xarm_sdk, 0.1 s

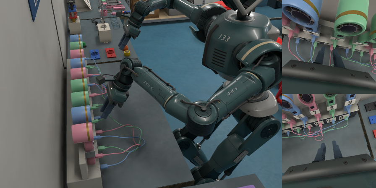R 456 -318 210, 52 1 -85, 1 -100 0, 23. L 593 113 151, 51 0 -86, 0 -100 0, 27. Base. Camera 627 926 791, -17 -80 -57, -98 22 -1
right.set_servo_cartesian([455.8, -317.7, 210.2, -179.7, -31.4, 0.2])
right.set_gripper_position(180)
left.set_servo_cartesian([592.6, 113.0, 150.6, -179.7, -30.8, -0.3])
left.set_gripper_position(211)
base.move(0.0, 0.0, 0.0)

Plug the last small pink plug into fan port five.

right.set_servo_cartesian([438.9, -343.6, 218.3, -179.8, -31.2, 0.1])
left.set_servo_cartesian([605.5, 94.1, 132.6, -179.9, -31.0, -0.3])
base.move(0.2, 0.1, 0.0)
